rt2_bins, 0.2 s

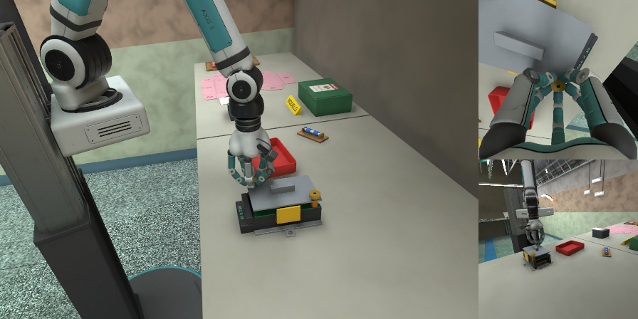R 359 -253 95, 0 0 -100, -59 81 0, 21, tips 0 -18 146, 18 -6 146, 11 16 146, -11 15 146, -18 -6 146. Base. Camera 63 -825 555, 36 77 -52, 88 -47 -9

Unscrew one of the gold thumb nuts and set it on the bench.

0 128 128 128 128 128 109 219 128 126 129 131 128 129 130 130 129 126 130 129 125 127 129 128 128 128
